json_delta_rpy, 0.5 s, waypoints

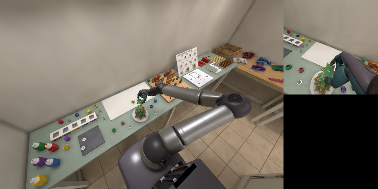R 423 -149 245, 0 37 -93, 100 1 0, 24, tips 15 20 124, 15 73 125, 6 45 66, -10 42 58, -21 41 53. Base. Camera 6 109 890, 55 -36 -76, -55 -84 0

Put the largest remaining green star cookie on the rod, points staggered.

{"arm": {"position": {"x": -0.3, "y": 0.1, "z": -29.3}, "grip": 0.09, "thumb": {"thumb_x": 0.2, "thumb_y": 5.3, "thumb_z": -0.9}, "index": {"index_x": 0.1, "index_y": -4.8, "index_z": -0.8}, "middle": {"middle_x": 0.0, "middle_y": 0.0, "middle_z": -0.5}, "ring": {"ring_x": -0.1, "ring_y": 0.0, "ring_z": 0.0}, "little": {"little_x": 0.3, "little_y": 0.5, "little_z": -0.4}}}
